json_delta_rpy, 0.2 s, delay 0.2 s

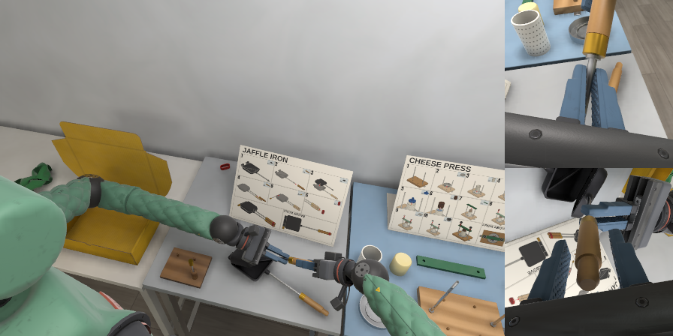R 557 -309 217, 14 80 -58, -62 53 58, 40. L 568 -238 170, 16 -93 -34, -95 -5 -30, 8. Base. Camera 45 -408 1136, 61 33 -72, 46 -89 -1

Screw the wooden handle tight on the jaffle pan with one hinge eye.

{"right": {"position": {"x": -4.6, "y": -16.7, "z": 18.4}, "rotation": {"roll": -0.3, "pitch": -1.1, "yaw": 1.2}}, "left": {"grip": 0.00}}
